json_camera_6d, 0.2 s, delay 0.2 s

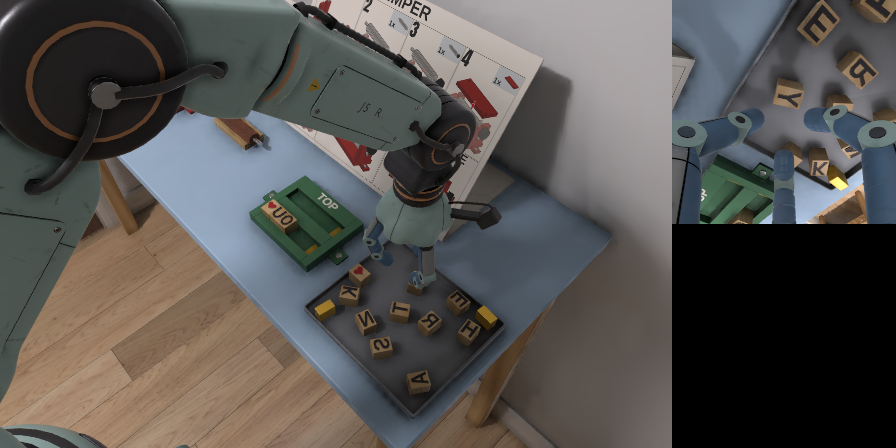R 100 51 749, 2 61 79, -66 60 -45, 37, tips 0 -27 146, 23 13 146, -23 14 147. Base. Camera 687, -3 -62 -79
{"arm": {"position": [0.100, 0.051, 0.749], "rotation": [0.751, 0.510, -0.419, -0.660, 0.603, -0.449], "gripper": 0.037, "thumb": [0.000, -0.027, 0.146], "index": [0.023, 0.013, 0.146], "middle": [-0.023, 0.014, 0.147]}, "base": [0.000, 0.000, 0.000]}

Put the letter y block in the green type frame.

{"arm": {"position": [0.105, 0.054, 0.748], "rotation": [0.697, 0.551, -0.458, -0.716, 0.561, -0.415], "gripper": 0.038, "thumb": [0.000, -0.027, 0.146], "index": [0.023, 0.014, 0.146], "middle": [-0.023, 0.013, 0.146]}, "base": [0.000, 0.000, 0.000]}
